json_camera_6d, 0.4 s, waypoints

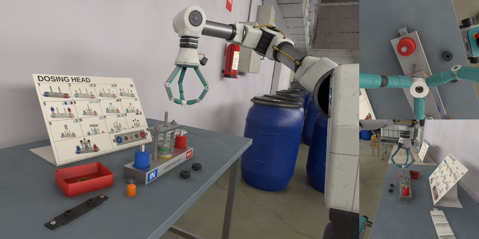R 11 -33 821, -8 98 19, 20 21 -96, 21, tips 0 -17 167, 14 9 167, -15 9 167. Base. Camera 308, 9 -98 -19
{"arm": {"position": [0.011, -0.033, 0.821], "rotation": [0.976, 0.042, 0.214, 0.201, 0.208, -0.957], "gripper": 0.021, "thumb": [0.000, -0.017, 0.167], "index": [0.014, 0.009, 0.167], "middle": [-0.015, 0.009, 0.167]}, "base": [0.000, 0.000, 0.000]}

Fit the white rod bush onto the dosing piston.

{"arm": {"position": [-0.043, -0.020, 0.771], "rotation": [0.996, 0.074, 0.041, 0.026, 0.196, -0.980], "gripper": 0.006, "thumb": [0.000, -0.012, 0.165], "index": [0.009, 0.006, 0.165], "middle": [-0.009, 0.005, 0.164]}, "base": [0.000, 0.000, 0.000]}
